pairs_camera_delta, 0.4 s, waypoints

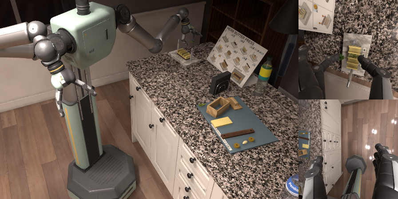R -290 11 1144, 38 82 43, -83 51 -22, 126, tips 0 -75 145, 23 74 147, 0 74 147, -23 74 147. L 306 -435 2136, 29 74 61, -81 52 -25, 45, tips 0 33 145, 23 -95 135, 0 -30 147, -23 -98 133. Base. Camera 1187, 1 -77 -63

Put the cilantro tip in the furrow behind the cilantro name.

R: position x=+0 y=+0 z=+0 rotation rx=+0.0 ry=+0.0 rz=+0.1 index index_x=+0 index_y=+0 index_z=+0 middle middle_x=+0 middle_y=+0 middle_z=+0 ring ring_x=+0 ring_y=+0 ring_z=+0 | L: position x=-2 y=+48 z=+49 rotation rx=-14.0 ry=-1.8 rz=+5.9 grip=-15 thumb thumb_x=+0 thumb_y=-2 thumb_z=+0 index index_x=+0 index_y=-1 index_z=+0 middle middle_x=+0 middle_y=+3 middle_z=+0 ring ring_x=+0 ring_y=+0 ring_z=+0
